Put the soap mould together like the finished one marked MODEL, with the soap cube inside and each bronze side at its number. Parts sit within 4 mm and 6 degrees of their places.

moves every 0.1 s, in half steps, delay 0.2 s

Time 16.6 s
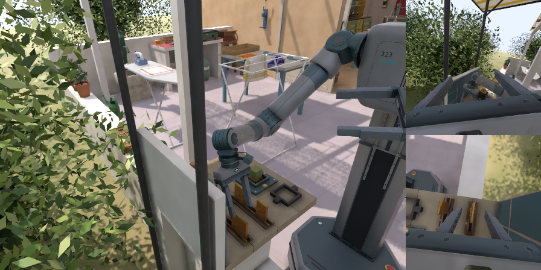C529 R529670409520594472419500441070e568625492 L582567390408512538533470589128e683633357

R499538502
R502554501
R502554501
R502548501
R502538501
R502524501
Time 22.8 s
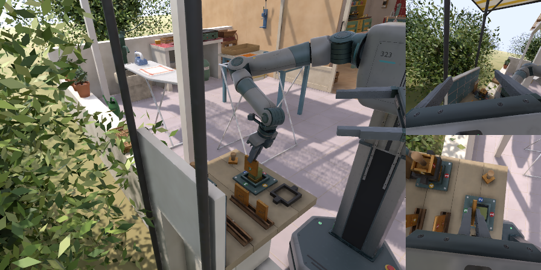C529 R551671483479594528581500559011e543581541 L582567390408512538533470589128e683633357

R504528500
R503526502
R503524502
R502516501
hold
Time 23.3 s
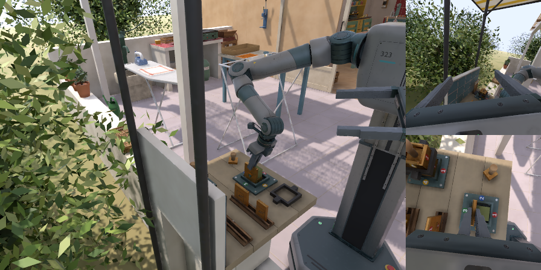C529 R551680484479594528581501559011e544584540 L582567390408512538533470589128e683633357

hold
hold
R502502501500500500522
hold
hold
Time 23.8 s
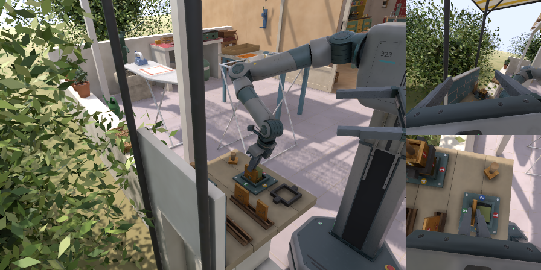C529 R551681484479594528581500559026e544585540 L582567390408512538533470589128e683633357

hold
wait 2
R503474499e494480499
R501446494
R488432468
R474438440
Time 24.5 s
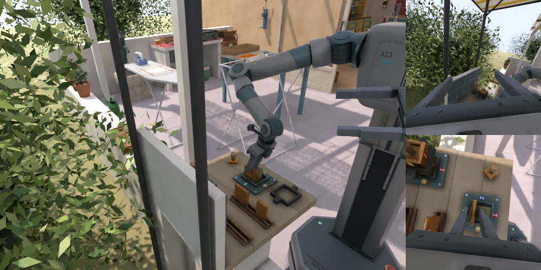C529 R551679484479594528581500559033e544584540 L582567390408512538533470589128e683633357

R459460409
R454482390
R450496383498500499500
R453502387498500499500
R460500407
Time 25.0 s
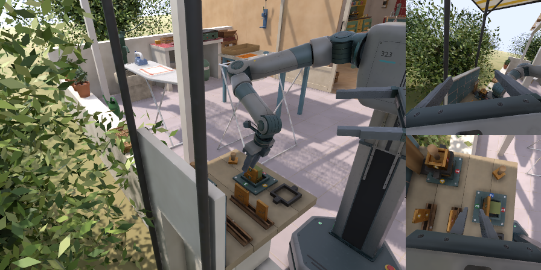C529 R544670467480594528581500559033e541580530 L582567390408512538533470589128e684633357

R470502431
R484500459
R494502483
hold
hold
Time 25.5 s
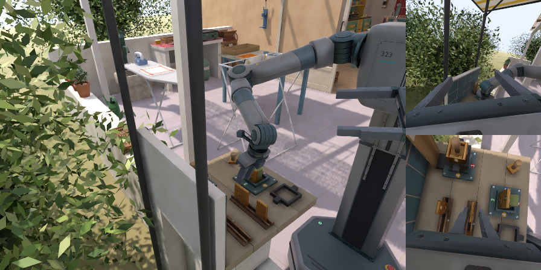C529 R536670451480594527581500559033e540581513 L582567390408512538533470589128e683633357

hold
hold
R502500501
hold
R499498502
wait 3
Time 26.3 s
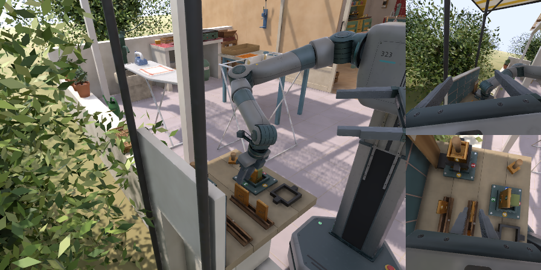C529 R536670451480594527581500559033e540581513 L582567390408512538533470589128e684633357

R502520501
R502540501
R502554501
R500554500
R500548500
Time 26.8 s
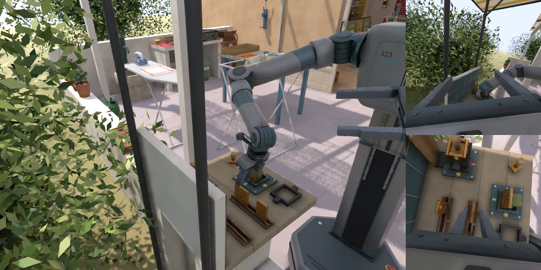C529 R536675451480594527581500559033e541583512 L582567390408512538533470589128e684633357

R503538502
R502524501
hold
hold
hold
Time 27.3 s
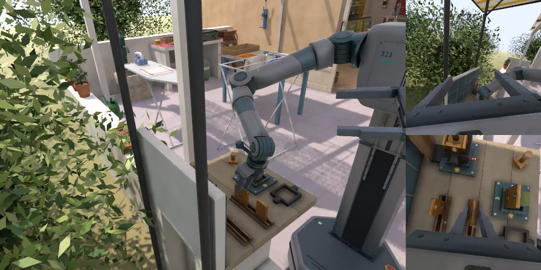C529 R535682451480594527581500559033e542587511 L582567390408512538533470589128e684633357

hold
R502500501500500500466
hold
hold
hold
hold
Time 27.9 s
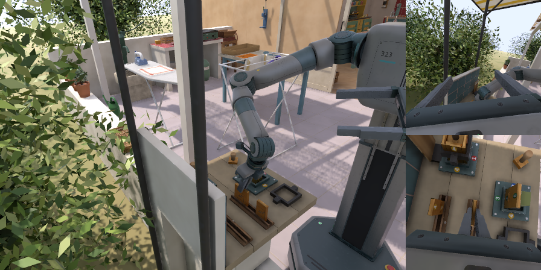C529 R535682451480594527581500559011e542587511 L582567390408512538533470589128e684633357

hold
R502472501
R503444502
R509408512e483446523
R523390529
R540398559
R555420583
